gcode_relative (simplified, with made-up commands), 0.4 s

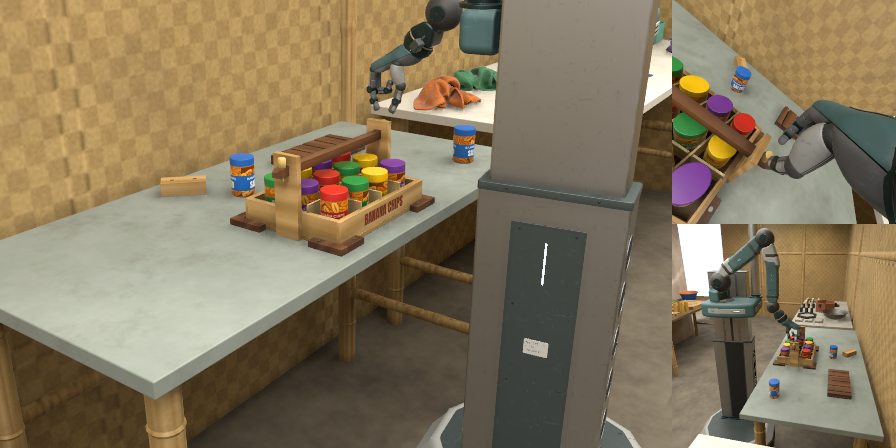R 60 418 196, -7 4 -100, 14 99 3, 13, tips 15 27 124, 15 66 125, 6 43 70. Base. Camera -1434 -246 572, 82 43 -37, 46 -89 -1

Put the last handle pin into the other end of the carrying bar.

G91 G1 X30.4 Y-4.6 Z53.5 A-1.4 B-2.7 C-0.5 S12.8
M100 (middle) 0.1 -0.2 2.1
